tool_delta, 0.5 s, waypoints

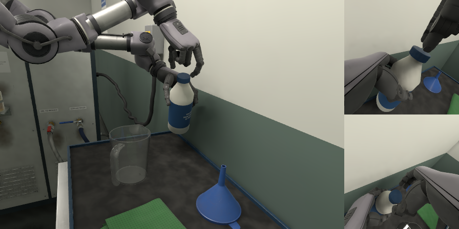R 38 81 660, -1 95 32, 85 18 -49, 57, tips 14 11 124, 24 83 125, 5 83 126, -11 40 66, -27 38 60. L 36 195 697, 14 75 -64, -98 3 -18, 72, tips 15 -7 125, 25 -96 127, 5 -92 126, -15 -92 122, -37 -92 108. Camera 1371, 1 33 94, 100 -4 0

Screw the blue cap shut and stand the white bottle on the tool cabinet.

R499499500498501523501t500500500i500501500m500501500r500500500l500500500 L502499500503501501485t505452488i501515502m498517498r500507500l500500500
